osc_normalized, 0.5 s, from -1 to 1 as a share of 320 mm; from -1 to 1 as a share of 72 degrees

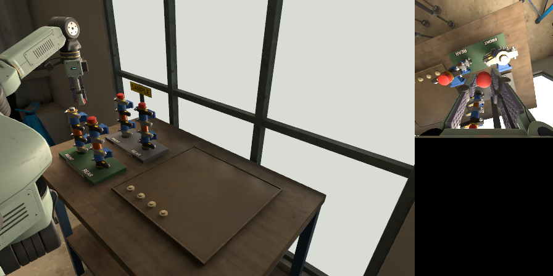R 710 303 1092, 0 -1 -100, 64 77 -1, 28. Base. Camera 0 -486 1443, 82 32 -47, 37 -93 2

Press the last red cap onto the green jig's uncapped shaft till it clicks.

[0.017, 0.153, -0.031, 0.007, -0.003, 0.044, 0.67, 0.000, 0.000, 0.000]
